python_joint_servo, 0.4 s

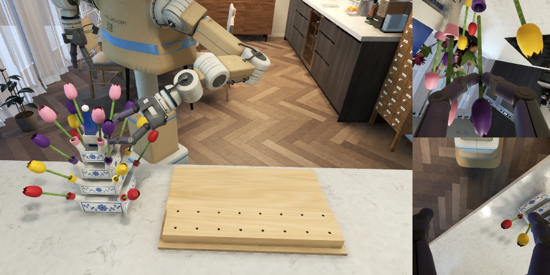R joints 116 -16 -89 87 -84 25 104, 282 37 340, 0 0 -100, 0 100 0, 126, tips 0 -74 146, 0 74 147. L joints -31 59 40 117 -44 0 5, 424 447 311, 84 -34 -42, 15 89 -44, 1, tips 0 8 146, 0 -9 147. Torso joints 742. Base. Camera 678 1019 714, -59 -57 -57, -69 73 0
right.servo_j([2.026, -0.277, -1.561, 1.515, -1.473, 0.442, 1.815])
right.gripper.move(0.126)
right.move_thumb(0.000, -0.074, 0.146)
right.move_index(0.000, 0.074, 0.147)
left.servo_j([-0.538, 1.023, 0.700, 2.038, -0.763, 0.006, 0.083])
left.gripper.move(0.001)
left.move_thumb(0.000, 0.008, 0.146)
left.move_index(0.000, -0.009, 0.147)
torso.move(0.742)
base.move(0.000, 0.000, 0.000)

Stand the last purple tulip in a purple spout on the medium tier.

left.servo_j([-0.537, 0.965, 0.644, 2.039, -0.714, -0.012, 0.017])
left.gripper.move(0.000)
left.move_thumb(0.000, 0.001, 0.143)
left.move_index(0.000, -0.001, 0.143)
